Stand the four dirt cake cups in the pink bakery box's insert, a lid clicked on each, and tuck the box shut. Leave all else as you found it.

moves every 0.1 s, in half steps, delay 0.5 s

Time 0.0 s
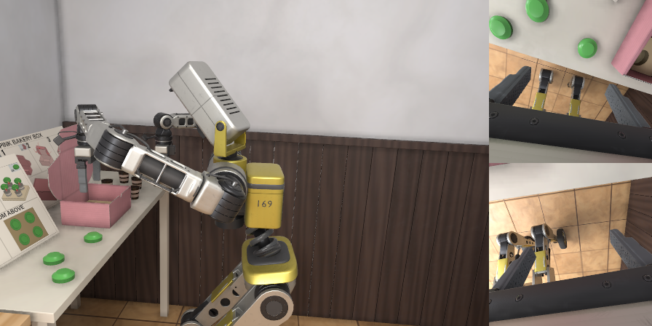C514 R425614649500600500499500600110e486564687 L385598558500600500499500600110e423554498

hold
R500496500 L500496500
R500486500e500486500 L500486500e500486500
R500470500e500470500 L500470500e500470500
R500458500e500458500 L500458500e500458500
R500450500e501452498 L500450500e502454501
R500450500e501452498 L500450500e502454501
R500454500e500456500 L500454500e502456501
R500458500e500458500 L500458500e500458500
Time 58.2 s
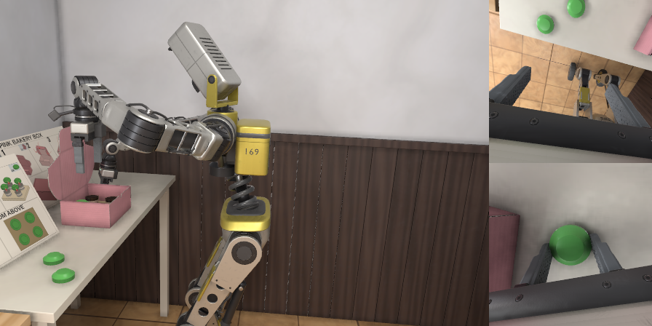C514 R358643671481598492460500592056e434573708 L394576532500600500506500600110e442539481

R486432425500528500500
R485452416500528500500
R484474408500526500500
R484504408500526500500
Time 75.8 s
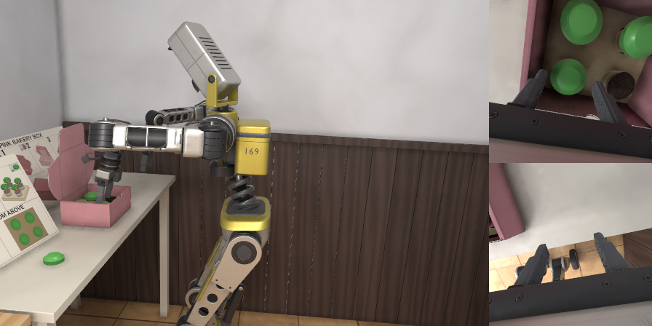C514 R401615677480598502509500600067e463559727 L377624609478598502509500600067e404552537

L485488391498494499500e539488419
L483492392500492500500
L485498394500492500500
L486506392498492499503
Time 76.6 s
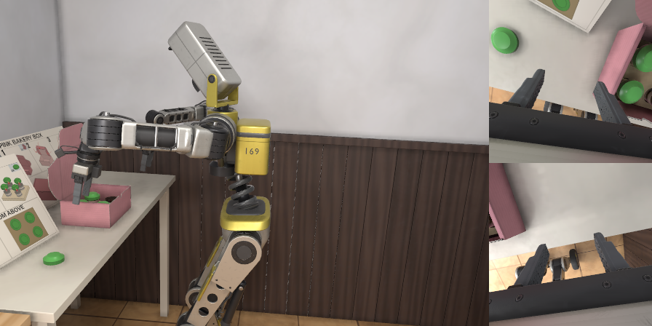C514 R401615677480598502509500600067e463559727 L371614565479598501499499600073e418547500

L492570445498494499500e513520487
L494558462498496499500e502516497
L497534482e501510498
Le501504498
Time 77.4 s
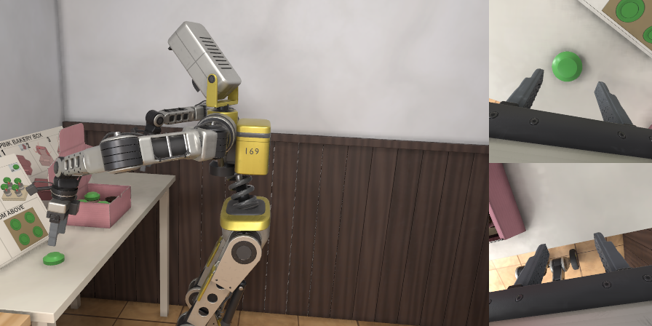C514 R401615677480598502509500600067e463559727 L367634532480598497489500599076e429556488

L494544498
L493538499
L494536501
L496532499
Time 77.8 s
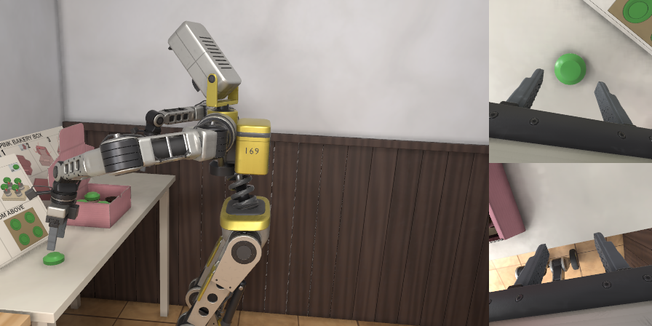C514 R401615677480598502509500600067e463559727 L367634532479598497489500599076e429556488

L498518499
L500506500
hold
L500500500502500501468
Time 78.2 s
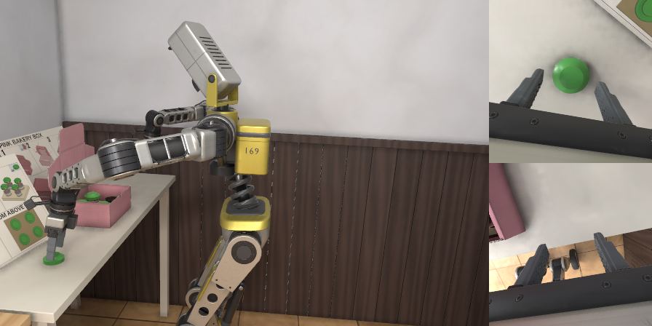C514 R401615677480598502509500600067e463559727 L365643532480598497489500599076e426560491

hold
hold
hold
hold
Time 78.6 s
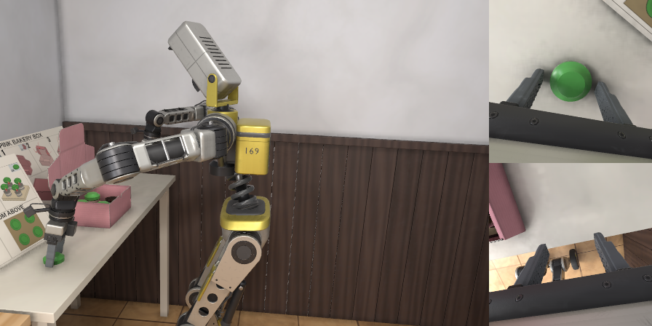C514 R401615677480598502509500600067e463559727 L365647531480598497489500599076e426561491

hold
L501462508
L503426522
L509422550498502499500e489464507
L513440577498504499500e473470527
L514452595498506499500e466478537
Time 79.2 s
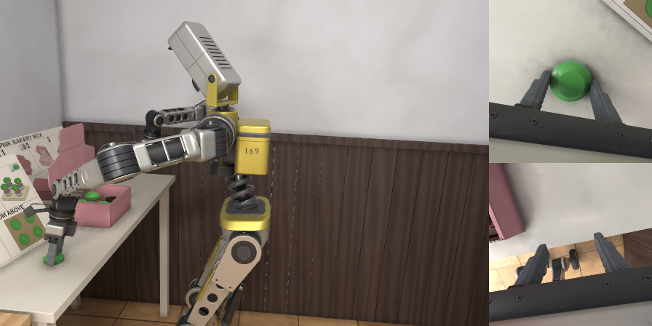C514 R401615677480598502509500600067e463559727 L365647531479598498489500599057e426561491

Re500506500 L514458601501506498500e462484544
L516462602500506500500e459480554
L517466603500506500500
L516472605500506500500
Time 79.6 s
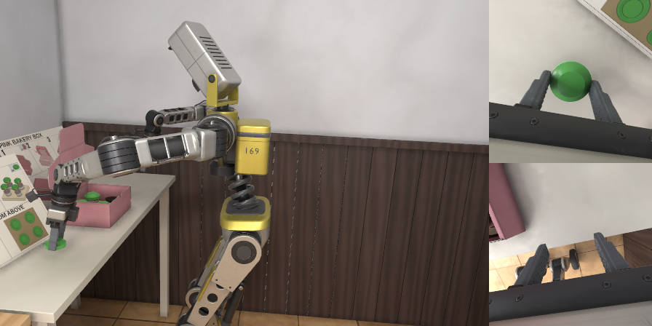C514 R401615677480598502509500600067e463558727 L366633539479598498490500600057e424555493

L515478606501508498500
L517486608500508500500
L518492609502506501500
L517496608502506501500
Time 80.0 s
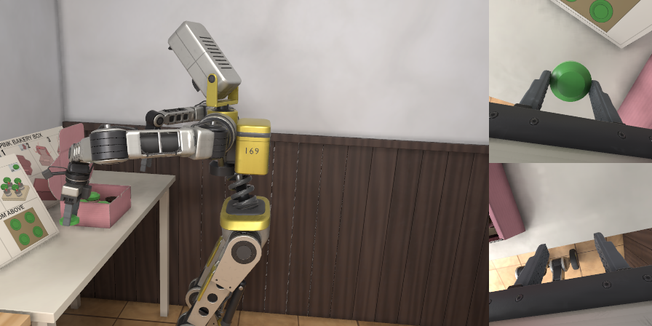C514 R401615677480598502509500600067e463559727 L369624561479598498495500600057e415551504

L517498608501506498500
L518502609500506500500
L515504609502508501500
L515504609502508501500
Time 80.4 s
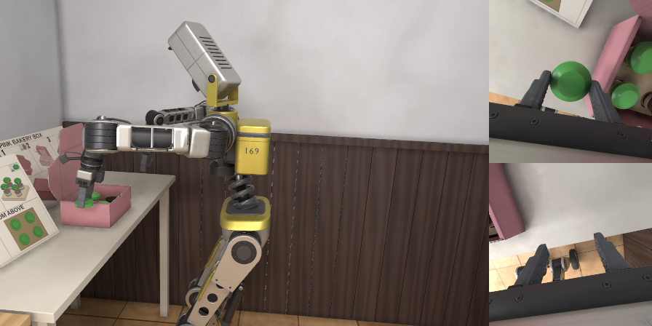C514 R401615677480598502509500600067e463559727 L373620584479598499500501600057e407550521

L516506605502506501500
L516508589500504500500
L512508568500504500500
L506504538
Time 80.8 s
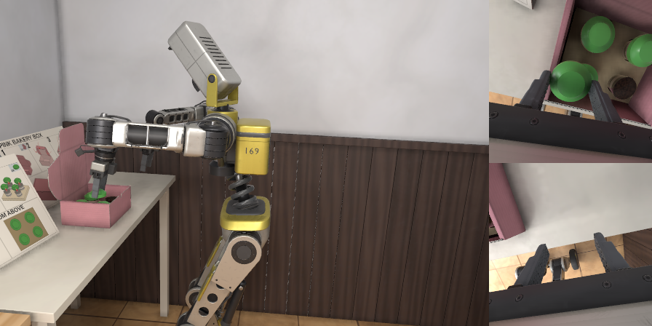C514 R401615677480598502509500600067e463559727 L376620608480598500504500600057e403552542

hold
hold
L500500500
L500504500500500503500
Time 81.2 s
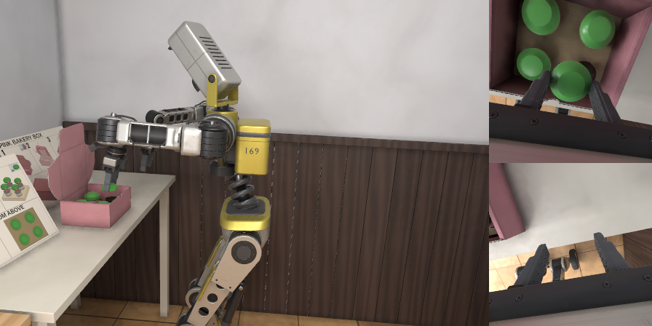C514 R401615677480598502509500600067e463559727 L379622629480598501508501600057e405555561

L498522499503500515500
L497542498504500527500
L498544499504500524500e500504503
L500534500502500514500
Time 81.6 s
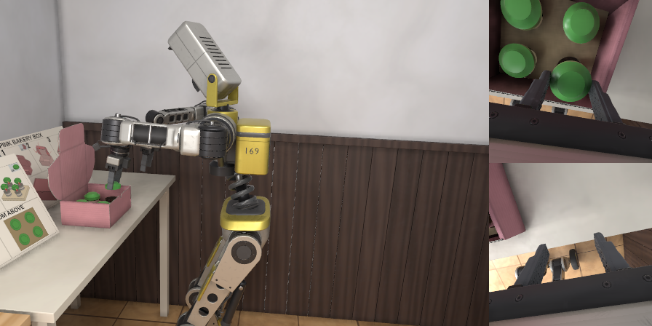C514 R401615677480598502509500600067e463559727 L380622632479598502509500600057e405555562

L494518501501500506500
L492508501500500500500
L494506501499500489500
L499508502499500476500
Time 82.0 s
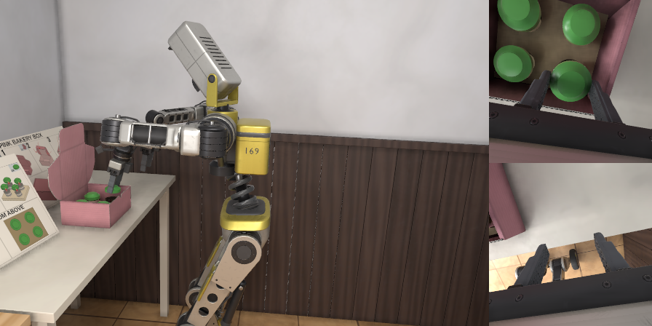C514 R401615677480598502509500600067e463559727 L379628632467594504509499600057e405556561

L500512500499500476500
L500514500498500483500
L500520500499500492500
L497524500
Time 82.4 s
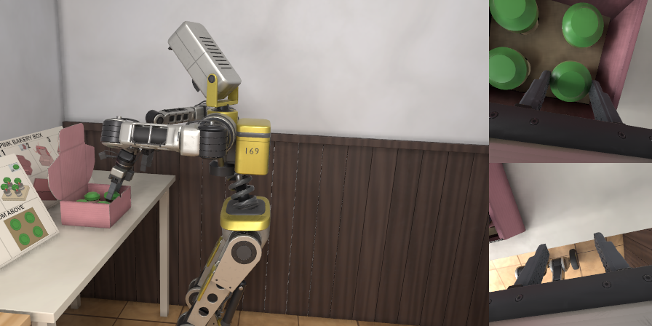C514 R401615677480598502509500600067e463559727 L378632632465593504509499600057e405557562

L497524500
hold
L498510499
L500500500
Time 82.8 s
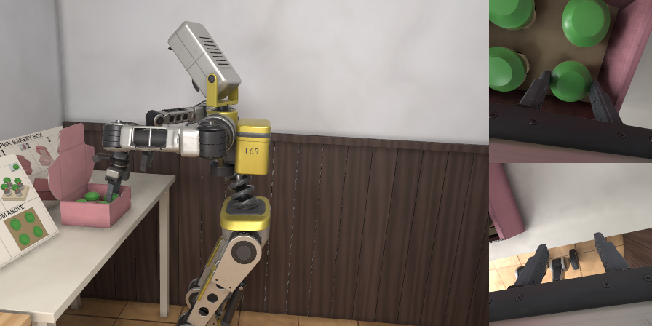C514 R401615677480598502509500600067e463559727 L378634632479598502509499600057e406561563

L500490500
L500484500
hold
hold
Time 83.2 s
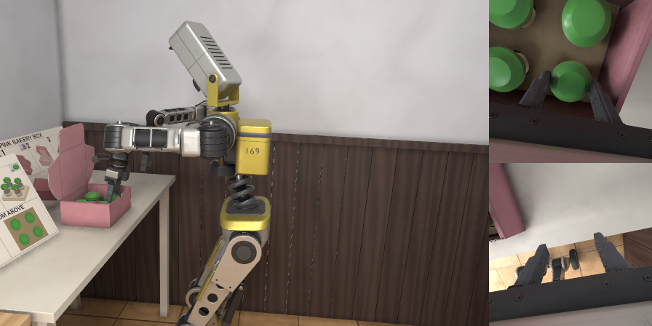C514 R401615677480598502509500600067e463559727 L378634632479598503509499600057e406561563

hold
L503506500498500499500
L506514499
L503512500
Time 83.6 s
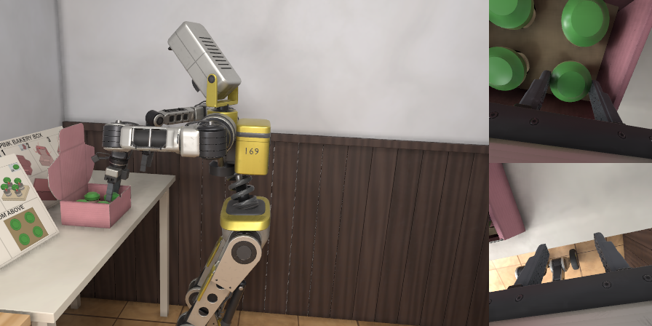C514 R401615677480598502509500600067e463559727 L378632632479598503509499600057e406560563

L500504500499500502510
hold
hold
hold
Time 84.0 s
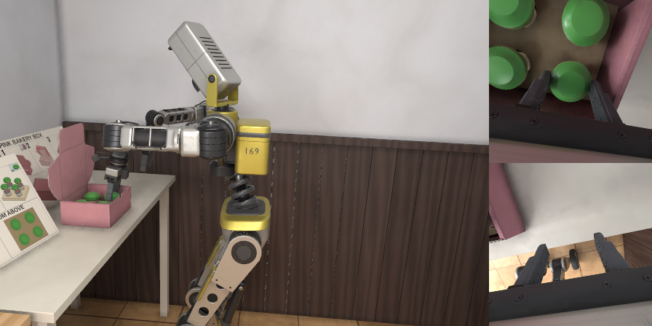C514 R401615677480598502509500600067e463559727 L379634632480598502509500600057e406560563

hold
hold
R483492499498486503497 L500462497
R466484498495470506494 L497428490501500498497
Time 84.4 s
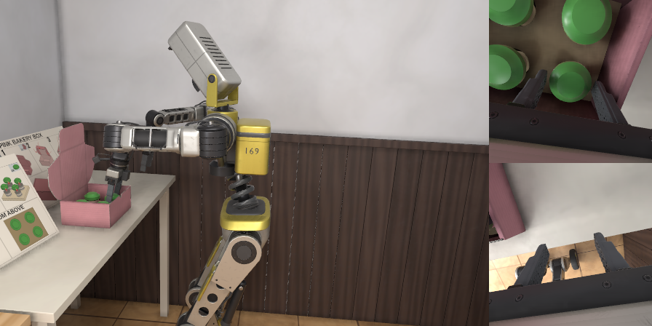C514 R401615677480598502509500600067e463559727 L379634632479598502509500600067e406561564

R458480498494466508500 L495426471502492497500
R460480496494466508497 L496444451505482494500
R458480495493466509500 L493458438507474491496
R460480496493466509497 L491468431507470488492
R461482497494466508500 L489474430508468486500
R460480496494466508496 L489474430510466487495
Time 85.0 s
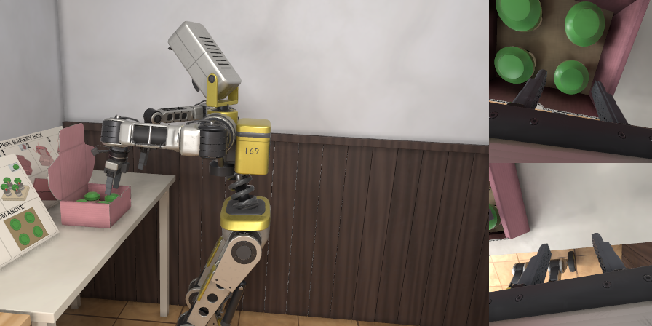C514 R395612677477597495492503600061e462559727 L378623629480598502507499600064e405554559

R460480496493466509500 L490472429509466489500
R461480497493466509497 L490472429509468489496
R461482497494466508500 L489474430510470487500
R463482496494466508497 L489474430508468486496
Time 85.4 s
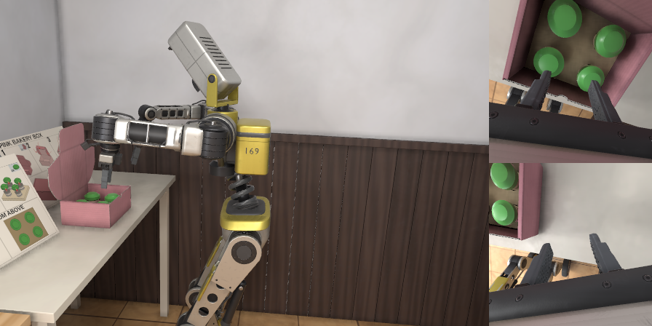C514 R387608676474595483466507594055e460559726 L377615615487599505485493599056e403550544

R463480496494466508500 L489472430507468488500
R463480499493466509497 L489472430509468489495
R461480497493466509500 L489472430509468489500
R463480496494466508497e464496481 L489472433509468489496
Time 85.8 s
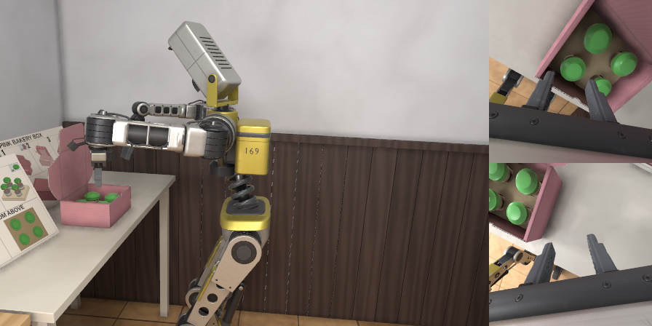C514 R378604675474592471443509582048e456559724 L375609599494599510461488591047e406549527

R463480496495466509500e465494480 L486472440509468489500
R464480497494466511497 L481474447510468487496
R463480499493466509500 L476474460510468487500
R463482499494468508497 L471476472507468488500
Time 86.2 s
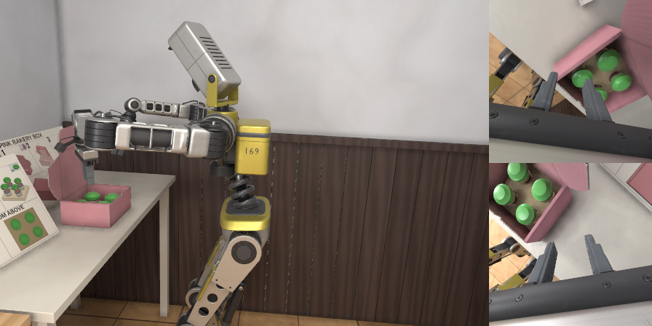C514 R370600674477589460423509564042e449560721 L373603584499599516439487578038e410548513

R463480499494468508500 L464476487507470488500
R463480499494466508497 L456476501509468489500
R464480497494466508500 L449478516509468489500
R467484497495470509500 L445478528509468489500
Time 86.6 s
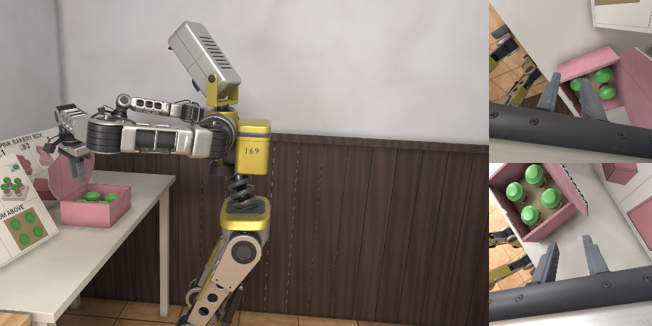C514 R362595673483585450409506541036e440559716 L369597573503597524420488559030e415548505

R480490499498482506500 L442480538509468489500
L441480542509468489500
L444480542509472492500
L451484535508476493500
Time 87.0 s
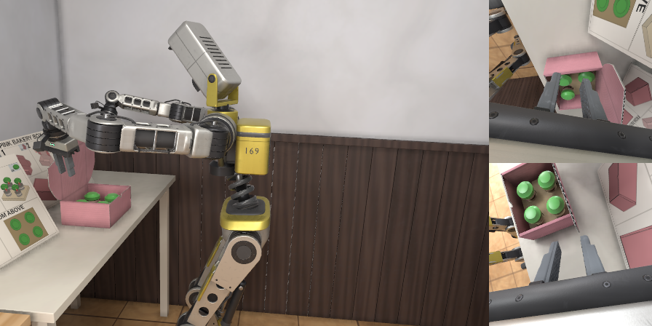C514 R354591673492582443401503517030e429558705 L359591572505595531408492538030e412547510

L472492519504486495500
L492498507
hold
L500500500
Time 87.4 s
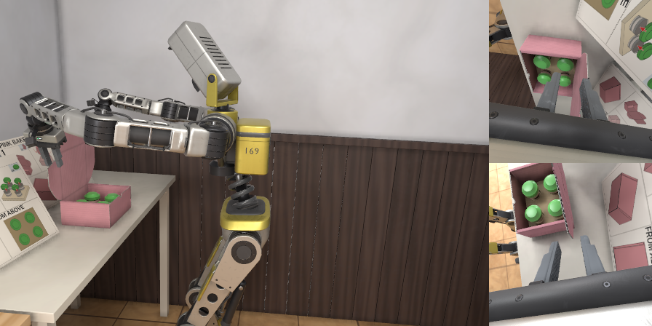C514 R351589673495581441400500509030e425557701 L347587580505592539401499515030e407546524

R500504497 L499504502
R500524484 L500526510
R499544469 L499548520
R497554462 L500550523
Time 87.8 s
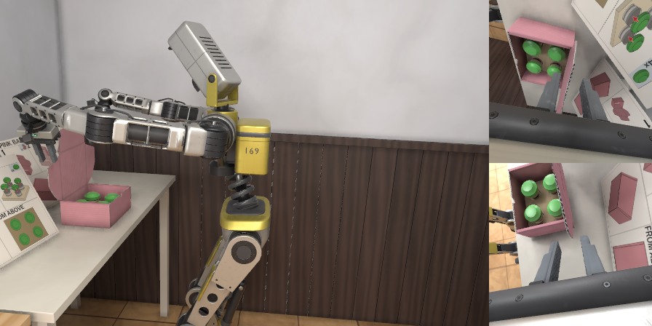C514 R351589673495581442400500509030e425557701 L343586583504591541400501509030e405546530

R496554461 L502538517
R498544468e500516497 L501520508
R499532476 L500506503
R499516489
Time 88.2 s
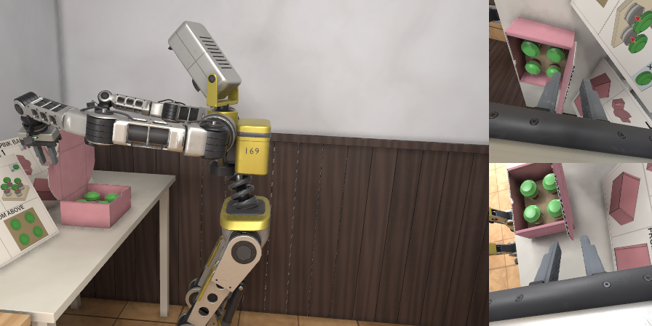C514 R351594669495581442400500509030e425560701 L343591585504591540400501509030e405549531

hold
hold
R500500500500500500470 L500500500500500500470
hold
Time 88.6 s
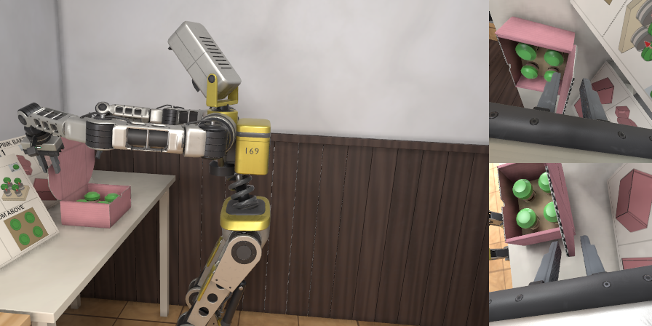C514 R351604662495581442400500509030e425564700 L343596588504591540400501509030e404551531

hold
hold
hold
hold
R503500500500508500500 L503500500500492500500
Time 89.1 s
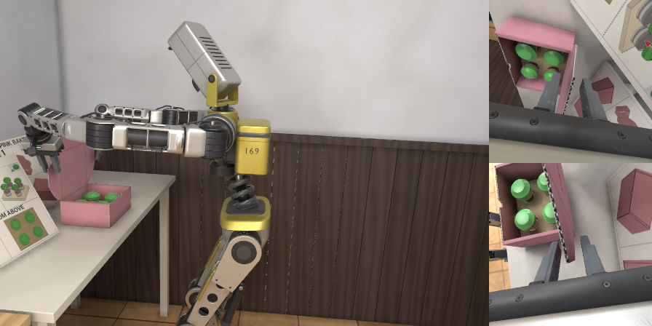C514 R351605662495581442400500509006e425564700 L343596588504591540400500509012e404551531

R508500499500516500500 L506500499500482500500e507490472
R512500497500526500500 L511500499500472500500
R517500495500532500500 L516500500500466500500
R518500494500536500500 L517500501500464500500
R518500494500536500500 L516500502500462500500
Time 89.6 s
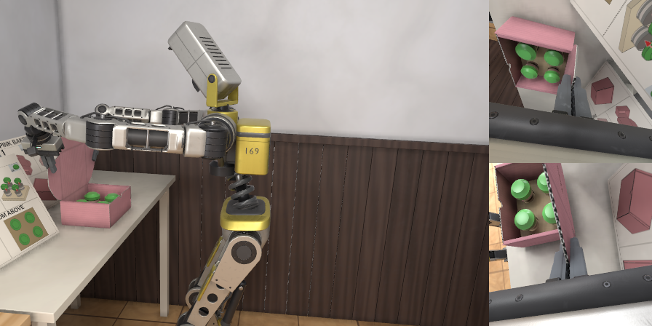C514 R351605662494581442400500510002e426564701 L343596588504591540400500509002e405551530

R516500492498536499500 L515500504501462498500
R515500491498538499500 L515500504500462497500
R516500490498538499500 L513500506500462497500
R514500488498536499500e520486516 L513500506500462500500
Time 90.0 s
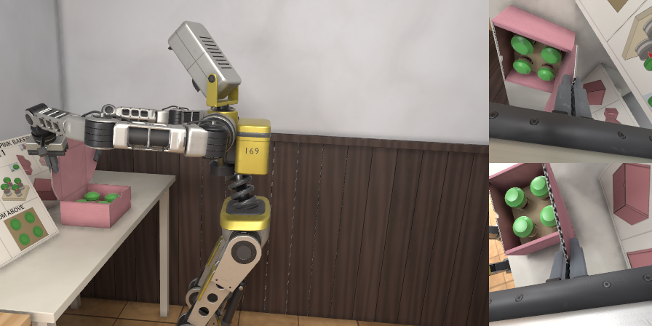C514 R353605661482581444405500531002e434565710 L346596588495591540401500487002e407549521

R513500487500536500500 L512500507500462500500
R513500487500538497500 L512500507500462497500
R511500486500538497500 L513500510500462497500
R511500486500536500500 L513500510498462499500
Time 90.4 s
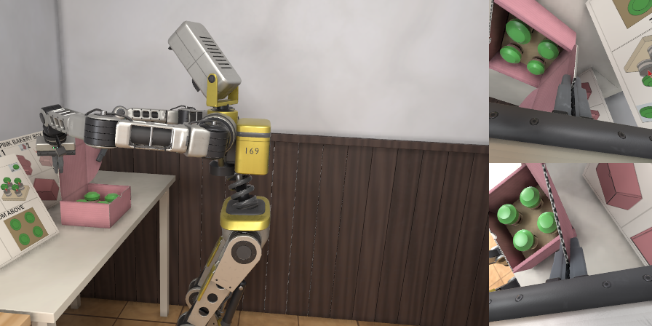C514 R357605659467581451417500556002e442565716 L349596588484591538408500460002e409546516

R510500485500536500500 L511500512500462500500e500472516
R510500485500536500500 L511500512500462500500e499476517
R511502483499536502500 L513502513500462503500e499480517
R512504482499536504500 L516502512501464506500
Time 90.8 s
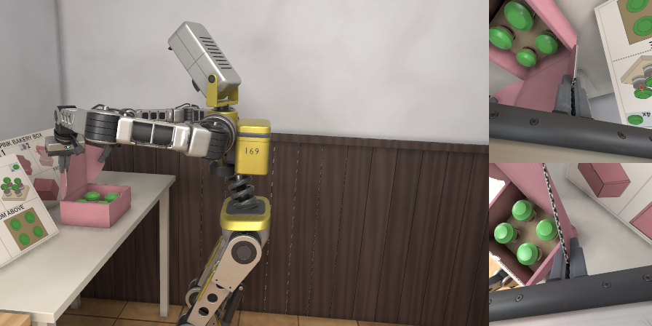C514 R360605657455581462436500577002e444562718 L352596590474591532423500436002e410542516

R512504482499536507500 L516504512502464507500
R512506482499536507500 L516504512502464507500
R512508482500534510500 L518506512503464510500
R514510483499532514500 L523508510504466514500
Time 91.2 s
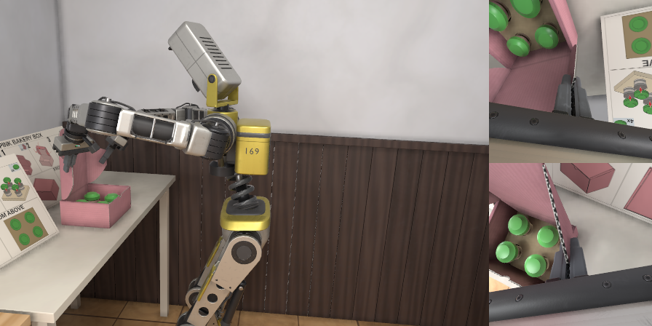C514 R362605654445580476460500591002e443562717 L355596593465591523444499417002e410537519

R514512483496530518500 L523510510506468518500
R515514484497528520500 L524512509508472519500
R516516487498520522500e487526482 L523516506505478522500
R516520492500512526500e497526490 L526520503506486525500
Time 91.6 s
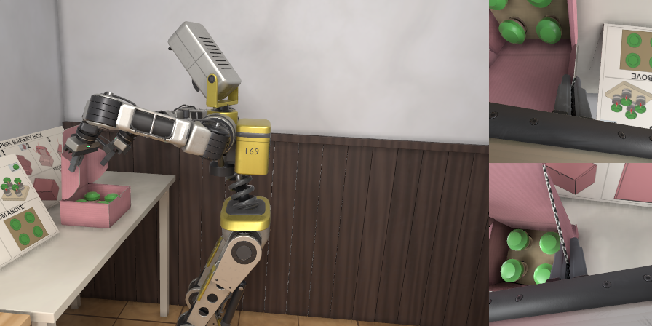C514 R365606650436576493486498599002e439565714 L358597596455588514468498405002e410534523

R517522495502508527500e504530495 L526522500504492527500
R515522497502504527500 L526522500504496527500
R514522498501502524500 L522522497503498525500
R513520500503500522500 L520520498503500522500e493518522
